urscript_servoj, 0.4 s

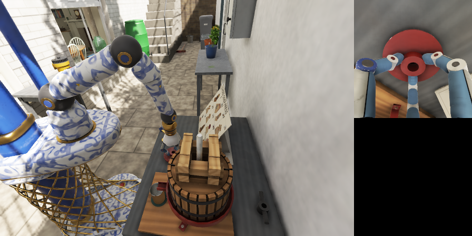R joints 14 59 14 110 -46 17 39, 470 -15 35, 0 0 -100, 100 -1 0, 34, tips 0 -26 145, 22 13 145, -21 11 145. Torso joints 507. Base. Camera 429 -616 701, 11 80 -58, 98 -18 -8
servoj([0.2387, 1.0333, 0.2385, 1.9142, -0.8077, 0.2904, 0.6775])
rq_move(194)
set_thumb([0.000, -0.026, 0.145])
set_index([0.022, 0.013, 0.145])
set_middle([-0.021, 0.011, 0.145])
set_torso([0.507])
set_base([0.000, 0.000, 0.0000])

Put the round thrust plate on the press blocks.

servoj([0.4848, 0.8032, 0.4820, 1.9839, -0.7327, 0.5287, 0.4537])
rq_move(220)
set_thumb([0.000, -0.011, 0.139])
set_index([0.004, 0.000, 0.135])
set_middle([-0.003, 0.002, 0.135])
